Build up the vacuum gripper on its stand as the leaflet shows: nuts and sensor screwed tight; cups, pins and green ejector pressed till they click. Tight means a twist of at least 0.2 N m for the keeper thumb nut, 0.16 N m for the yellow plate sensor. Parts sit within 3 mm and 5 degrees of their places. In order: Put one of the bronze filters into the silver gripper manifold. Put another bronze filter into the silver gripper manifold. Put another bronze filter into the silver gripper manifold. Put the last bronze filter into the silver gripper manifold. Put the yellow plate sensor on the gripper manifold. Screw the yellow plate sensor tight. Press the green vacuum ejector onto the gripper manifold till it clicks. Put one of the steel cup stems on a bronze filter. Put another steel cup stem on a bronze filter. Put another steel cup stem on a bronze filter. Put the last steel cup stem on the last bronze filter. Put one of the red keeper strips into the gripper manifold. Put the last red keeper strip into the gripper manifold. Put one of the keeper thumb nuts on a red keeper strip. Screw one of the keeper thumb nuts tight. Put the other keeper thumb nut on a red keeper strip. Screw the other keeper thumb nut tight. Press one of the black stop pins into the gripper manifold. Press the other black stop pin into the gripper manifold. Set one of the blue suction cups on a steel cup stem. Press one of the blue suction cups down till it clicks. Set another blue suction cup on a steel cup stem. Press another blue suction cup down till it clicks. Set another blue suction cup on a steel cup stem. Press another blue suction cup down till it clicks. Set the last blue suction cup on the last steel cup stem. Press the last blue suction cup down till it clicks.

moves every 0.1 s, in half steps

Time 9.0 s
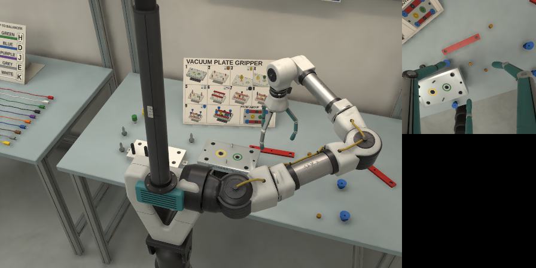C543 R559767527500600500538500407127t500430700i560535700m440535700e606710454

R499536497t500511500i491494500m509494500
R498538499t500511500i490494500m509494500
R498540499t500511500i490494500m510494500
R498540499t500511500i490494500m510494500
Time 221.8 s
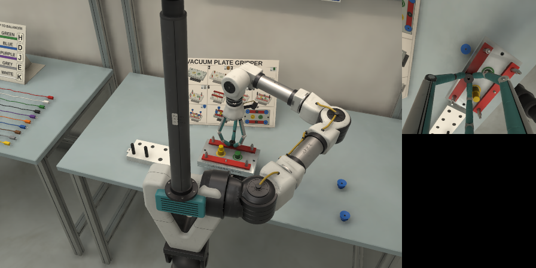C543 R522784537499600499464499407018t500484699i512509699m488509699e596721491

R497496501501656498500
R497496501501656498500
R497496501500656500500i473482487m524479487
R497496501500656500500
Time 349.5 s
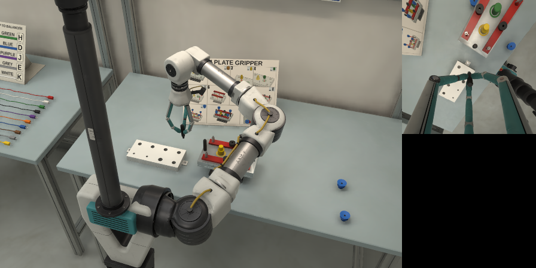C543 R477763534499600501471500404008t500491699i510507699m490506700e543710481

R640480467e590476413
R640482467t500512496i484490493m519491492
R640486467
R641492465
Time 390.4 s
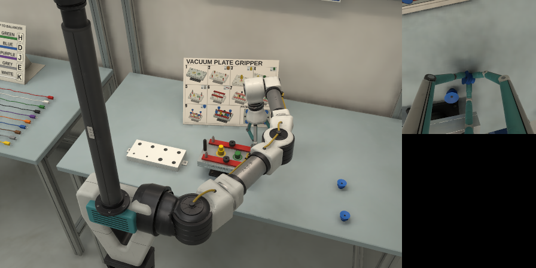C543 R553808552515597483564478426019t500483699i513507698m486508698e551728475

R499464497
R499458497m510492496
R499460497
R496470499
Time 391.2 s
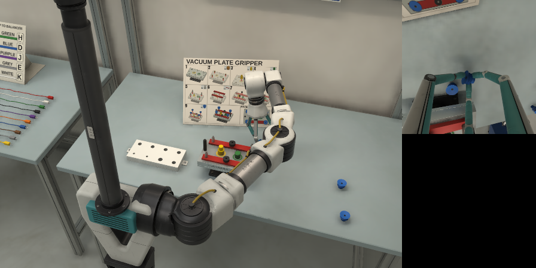C543 R553801552515597483564478426019t500483699i513507698m486508698e552724475

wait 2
R495468490502500501500
R491438481504500501500
R486400464509502505500
R480378450516504509500
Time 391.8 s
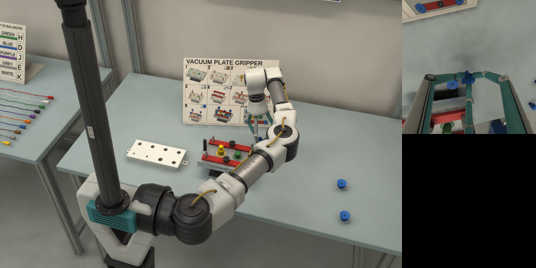C543 R553794550514598485564480426019t500483699i513507698m486508698e554721472

R478374436527506515500
R474378429536506520500
R475398425541508523500
R477416428543508524500e577500361
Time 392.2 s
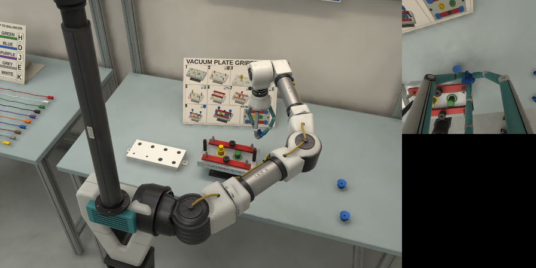C543 R549776541505600502563498422019t500483699i513507698m486508698e567716455

R479438433542508526500e567508360
R479452439542508526500
R479464441542508528500
R480472443542508528500
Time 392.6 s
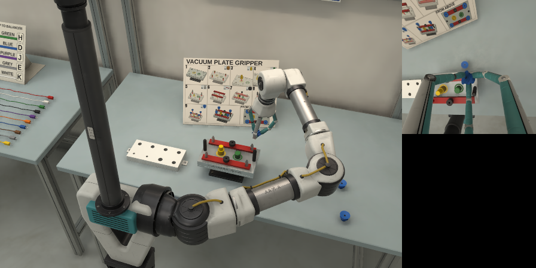C543 R545767533493597525558524422019t500483699i513507698m486508698e577718433

R481480446542506528500
R483486448540506527500
R482492450540506527500
R483496453538506527500
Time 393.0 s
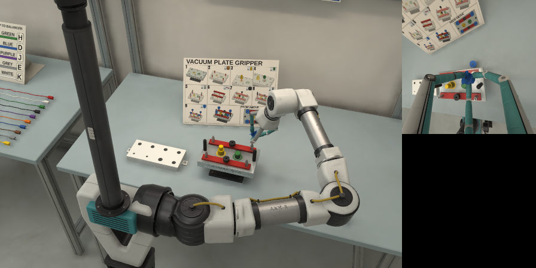C543 R543765527482589543551546427019t500483699i513507698m486508698e581722411

R483500453538506527500t500509497i491495497
R483502455538504527500
R485506455537504528500
R484510457537504528500
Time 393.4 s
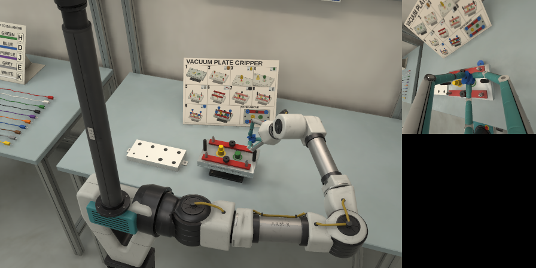C543 R539764521471573562540568438019t500483698i513507698m486508698e581725391

R485514460535504528500
R485516460536504526500
R485518462536504526500
R486522464536504526500
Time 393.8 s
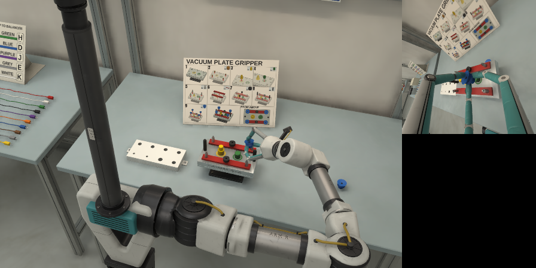C543 R536766515462555574528583452019t500483698i512507698m486508698e576724373

R490530465536504526500
R493538468534506525500
R498550474528506519500
R496556480521504515500
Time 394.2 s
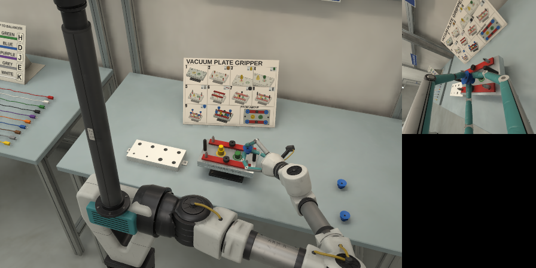C543 R535770511458536583515593467019t500483698i513507698m486508698e572727363

R495544488514502509500
R494528494
Ri491493497
hold
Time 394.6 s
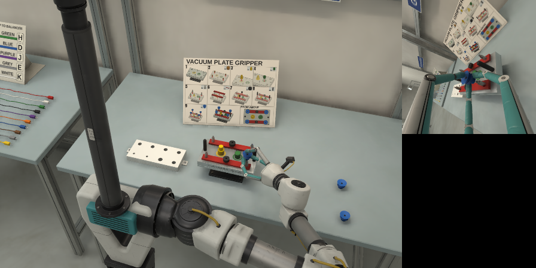C543 R535775510457529586511596473019t500483698i513507698m486508698e571733360

hold
hold
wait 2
R499500497
hold
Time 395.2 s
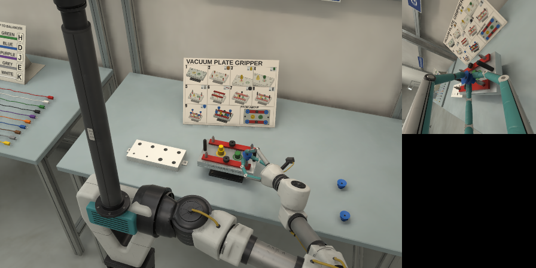C543 R535776510457529586511596473019t500482699i513507699m486508698e570733360

R499504497
R496506499
R496510499
R496512499
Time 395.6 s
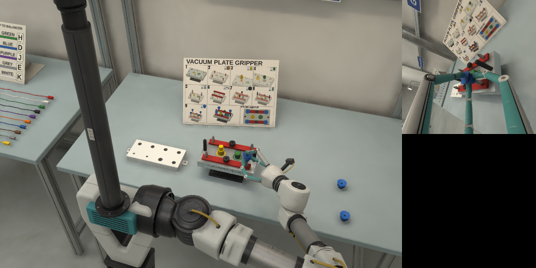C543 R535777510457529586511596473019t500482699i513507699m486508698e570733360

R496514499e500502500
Re501498503
hold
hold
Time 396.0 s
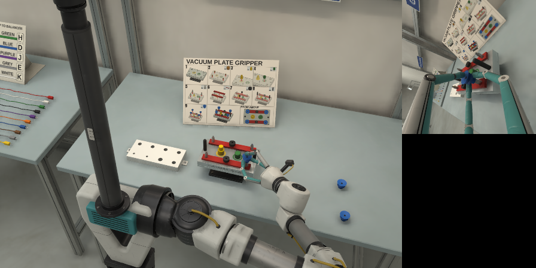C543 R535779510457529586511596473019t500482699i513507699m486508698e571733361

hold
Rt500510497m509492497
hold
Rt500508498i493495498m507494498
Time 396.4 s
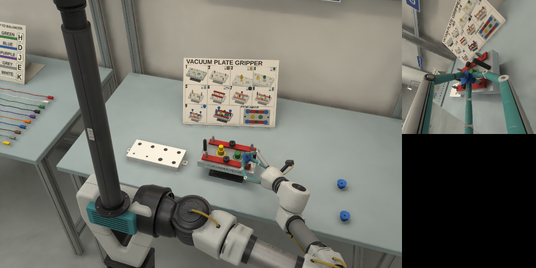C543 R535779510457529586511596473020t500482699i513507699m486508698e571733361

Rt500503499i498498499m502498499
R498498499501500498500t500499500i501500500m500501500
Rt500499500i501501500m499501500
R499498496500500500500t500499500i501501500m498501500
R505494483t500498500i502501500m498501500
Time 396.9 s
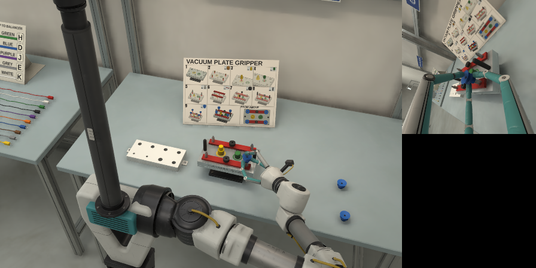C543 R535779510457529586511596473024t500480699i515508699m484509699e571733361

R512486468t500494500i506504500m495503500
R516476463498500499500t500492500i509505500m493504500
R513468464494500498500t500495500
R507460479485500493500m496502501
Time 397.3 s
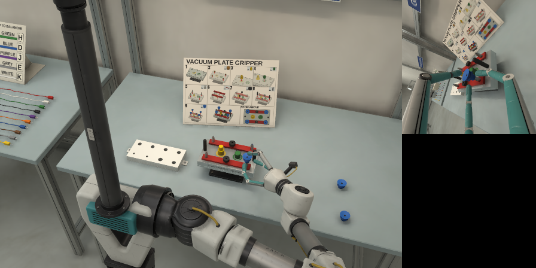C543 R537776505457530585511595472040t500472699i523513699m478513699e568731356

R500458492476500488500m498501501
R495458503469500484500i501501500
R491462510466498483500t500501500i499500500m502499500
R488466513464498482500t500504501i496498501m505498500e520434548
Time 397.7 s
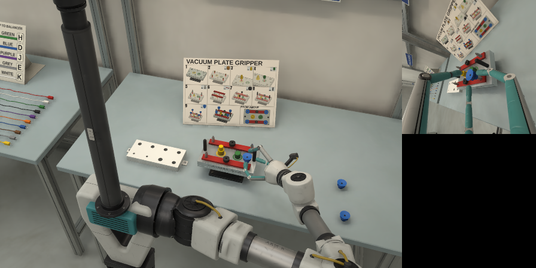C543 R538772504460544580517590460042t500472699i524514699m476514700e570718358

R487468515464498482500m505498500
R489472513462500482500t500504500i496498500m504498500
R493474515462502482500t500506500i495497500m504497500
R493476515460502481500t500506500i495497500m504497500
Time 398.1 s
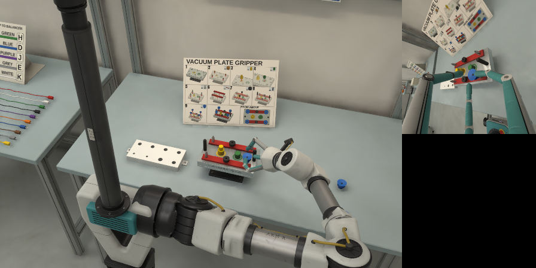C543 R536769505464562569526578443030t500478700i519511700m482511700e573713367

R495476517460502479500t500505500i495497500m504497500
R495478517460502479500t500506500i495497500m504498500
R495480517460502479500t500505500i495497500m504498500
R495482515459502479500t500505500i495497500m504498500
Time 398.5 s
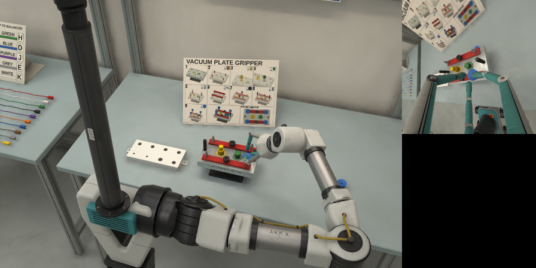C543 R535767507471578555533562429015t500486700i512507700m487507700e579724383

R493482517459502479500t500506500i495497500m504497500
R491484516457502476500t500505500i495497500m504497500
R488486517457502476500t500505500i495497500m504498500
R486488517455500475500t500505500i495497500m505498500
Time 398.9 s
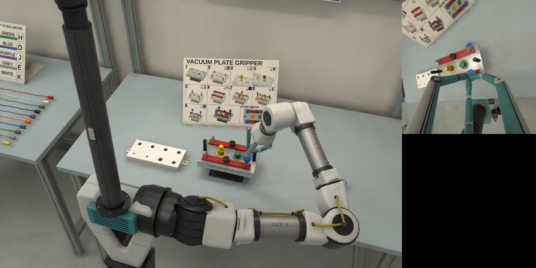C543 R536766508480590539538544419004t500492700i507504700m492504700e581737408

R484492516455500477500t500505500m505498500e481498647
R484496516455500477500i497498499m505497500e477478633
R486502517455500475500t500506497i492495496m506496497e476462616
R488514513463500478500t500506498i492495497m506496497e479462588
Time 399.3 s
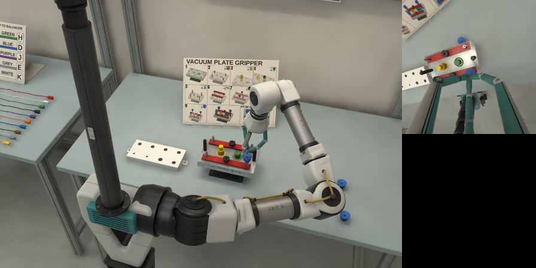C543 R534766510492599514542516410000t500495700i505503700m495503700e577736431

R491528510470500482500t500507498i492495497m507496497e483468560
R494528505t500507498i492495497e491476529
R497520501489500494500e497480510
Re504482495
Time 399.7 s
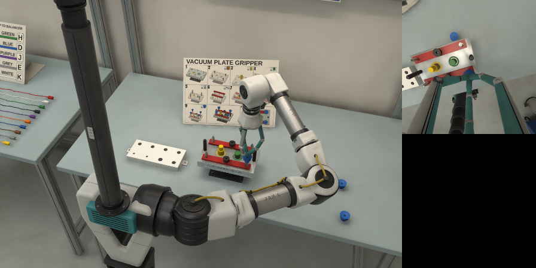C543 R534771510500600501542501409000t500496700i504503701m495504700e575731438

R496502499
hold
Rt500506498
Ri493495497
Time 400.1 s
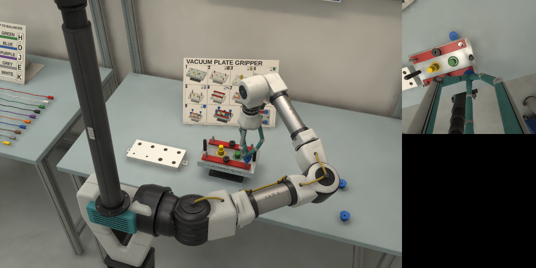C543 R534771510500600500542500409000t500496700i504503701m495504700e576729438

Rt500505498
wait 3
R498502499e502492492
R498508499i493496496e503490490
R498510499e504488489
R496512499i493496497e504488489
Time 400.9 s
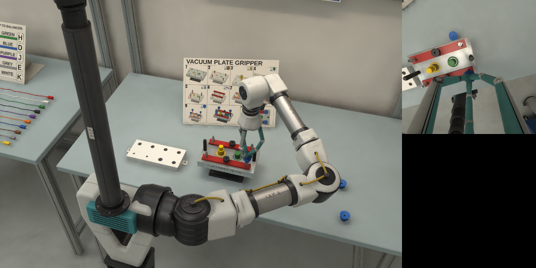C543 R534772510500600500542500409000t500495700i505504700m495504700e576728438

R496510499e504488489
R496512499t500509496i488493495m511493495e507488485
R498514499t500519491i475485488m524486488e507494485
R498518499t500528486i464479479m534479480e504494489
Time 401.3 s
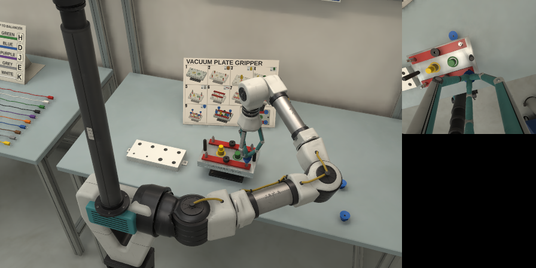C543 R534773510500600500542500409000t500496699i504503699m496503699e576725437

Re503498490
Rt500527487i465479480
Rt500527487
Rm533480481
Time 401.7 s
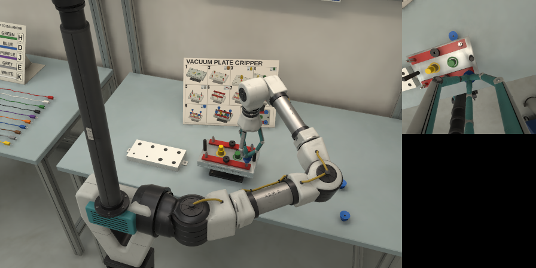C543 R534773510500600500542500409000t500497699i504503699m496503699e576724436

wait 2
R497508497
R497502497
R497498497
R497492497i466479480m532480481
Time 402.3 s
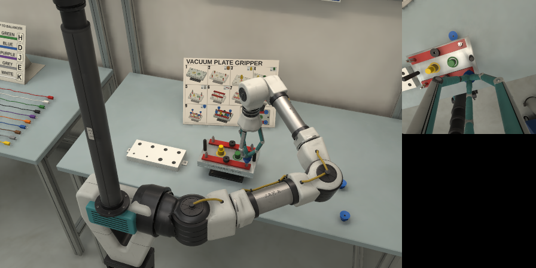C543 R534773510500600500542500409000t500497699i503503699m496503699e576724436

R497490497t500514492i478487488m521487488
R497488497t500491498i502501497m498501497
R496490499t500476501i520511501m481511501
R496492499501498498500t500476502i521513502m480513502
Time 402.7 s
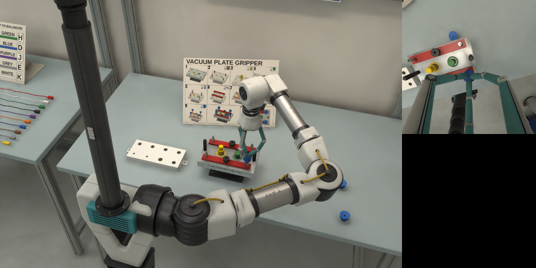C543 R534772510500600500542500409024t500480698i515509699m485509699e576724436

hold
R496496499500500500500t500496500i506503500m494503500
R496498499500500500500i501500500
hold
R498500499
